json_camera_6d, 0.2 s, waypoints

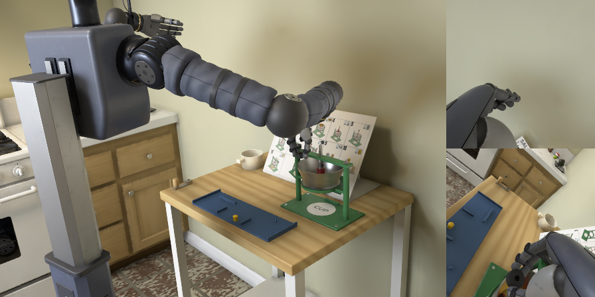R 236 13 1345, 9 94 33, -57 -23 79, 19, tips 15 28 125, 24 63 126, 7 61 126, -10 42 56, -22 42 51. L -158 -439 1554, 99 10 3, 1 17 -98, 96, tips 15 12 123, 21 -106 124, 4 -106 125, -13 -107 122, -28 -104 102. Base. Camera 693, -8 -94 -33
{"right": {"position": [0.236, 0.013, 1.345], "rotation": [-0.816, 0.258, -0.517, -0.571, -0.227, 0.789], "gripper": 0.019, "thumb": [0.015, 0.028, 0.125], "index": [0.024, 0.063, 0.126], "middle": [0.007, 0.061, 0.126], "ring": [-0.010, 0.042, 0.056], "little": [-0.022, 0.042, 0.051]}, "left": {"position": [-0.158, -0.439, 1.554], "rotation": [0.103, -0.980, -0.171, 0.012, 0.173, -0.985], "gripper": 0.096, "thumb": [0.015, 0.012, 0.123], "index": [0.021, -0.106, 0.124], "middle": [0.004, -0.106, 0.125], "ring": [-0.013, -0.107, 0.122], "little": [-0.028, -0.104, 0.102]}, "base": [0.000, 0.000, 0.000]}

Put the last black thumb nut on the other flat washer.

{"right": {"position": [0.280, -0.001, 1.322], "rotation": [-0.800, 0.260, -0.540, -0.593, -0.213, 0.776], "gripper": 0.005, "thumb": [0.016, 0.045, 0.120], "index": [0.022, 0.054, 0.123], "middle": [0.006, 0.051, 0.122], "ring": [-0.010, 0.041, 0.057], "little": [-0.021, 0.041, 0.052]}, "left": {"position": [-0.159, -0.440, 1.554], "rotation": [0.103, -0.980, -0.171, 0.013, 0.173, -0.985], "gripper": 0.096, "thumb": [0.015, 0.012, 0.123], "index": [0.021, -0.106, 0.124], "middle": [0.004, -0.106, 0.125], "ring": [-0.013, -0.107, 0.122], "little": [-0.028, -0.104, 0.102]}, "base": [0.000, 0.000, 0.001]}
